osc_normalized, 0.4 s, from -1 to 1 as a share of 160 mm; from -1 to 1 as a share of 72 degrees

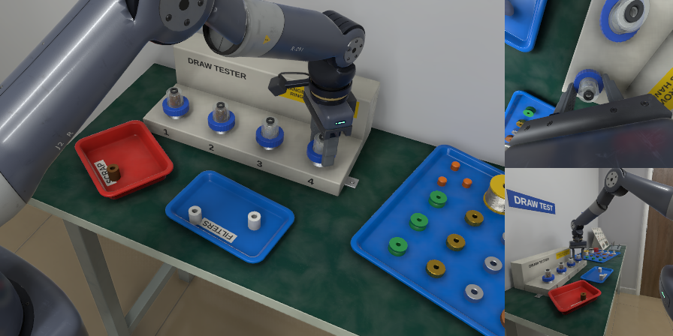R 642 -194 62, 0 0 -100, 69 73 0, 50. Base. Camera -19 -460 722, 60 37 -71, 53 -85 0

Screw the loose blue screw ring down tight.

[0.001, 0.001, -0.002, 0.002, -0.001, -0.717, 0.20, 0.000, 0.000, 0.000]
